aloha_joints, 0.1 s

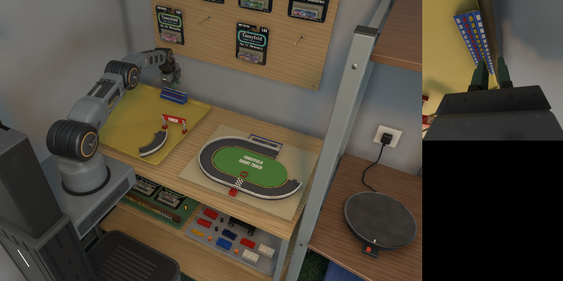R joints -10 73 37 -5 50 -77, 753 112 94, 35 -1 -94, 94 0 35, 21. Torso joints 512. Base. Camera -428 -750 975, 66 37 -65, 49 -87 0
[-0.179, 1.276, 0.647, -0.094, 0.873, -1.342, 0.22, 0.512, 0.000, 0.000, 0.000]

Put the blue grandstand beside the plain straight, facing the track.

[-0.190, 1.300, 0.611, -0.093, 0.874, -1.334, 0.22, 0.512, 0.000, 0.000, 0.000]
